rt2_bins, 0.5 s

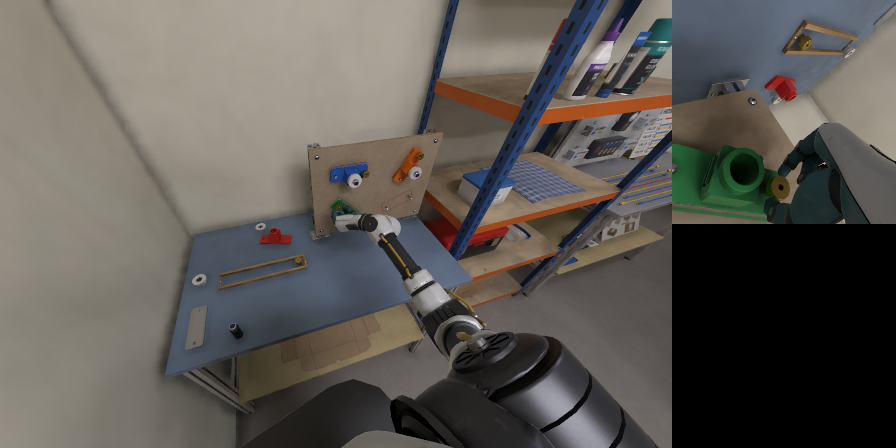R 634 -389 1011, 98 -21 0, 19 87 -46, 15, tips 16 25 124, 15 66 126, 7 45 70, -9 41 62, -22 40 57. Base. Head -30 42. Camera 65 -47 1544, 64 -37 -67, -50 -87 0

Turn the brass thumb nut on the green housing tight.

0 128 128 128 128 128 128 255 119 139 128 138 118 127 128 128 128 128 128 128 128 128 128 128 128 128 128 128
